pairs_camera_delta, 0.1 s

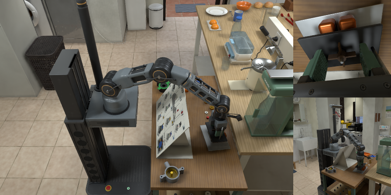R 379 171 1263, 5 73 68, 10 68 -73, 62. Base. Camera 1964, -4 -73 -69

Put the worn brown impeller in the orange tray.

position x=+0 y=+0 z=+0 grip=-40
